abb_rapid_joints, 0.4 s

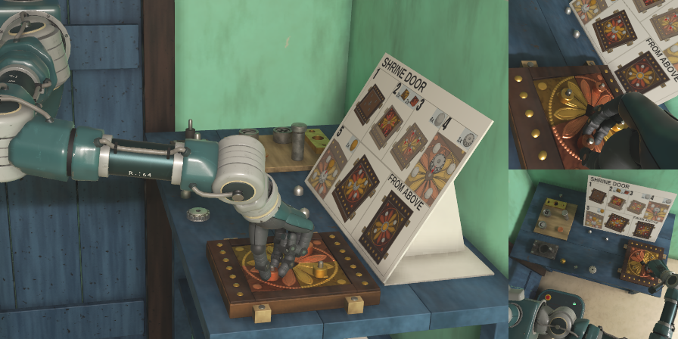R joints 101 104 -106 91 118 -61 -57, 383 -516 44, 0 0 -100, 81 58 0, 12, tips 16 33 124, 24 62 125, 5 58 125, -10 43 56, -22 42 51. Torso joints 592. Base. Camera 44 -1595 653, 25 89 -37, 97 -26 3
MoveAbsJ [100.8,103.9,-106.4,91.4,117.7,-61.1,-57.0], vmax, fine, tool0;
g_MoveTo 12.0;
Set_thumb [16.0,33.1,123.6];
Set_index [24.2,62.0,125.4];
Set_middle [5.5,58.2,124.9];
Set_ring [-10.1,42.9,55.9];
Set_little [-22.0,41.8,50.7];
Set_torso [592.0];
Set_base [0.0,0.0,0.0];

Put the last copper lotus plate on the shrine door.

MoveAbsJ [101.0,102.6,-107.0,89.3,120.0,-63.8,-62.8], vmax, fine, tool0;
g_MoveTo 0.0;
Set_thumb [17.4,54.3,115.6];
Set_index [21.5,48.4,120.8];
Set_middle [5.4,48.1,119.8];
Set_ring [-10.4,42.3,56.2];
Set_little [-21.5,41.8,51.0];
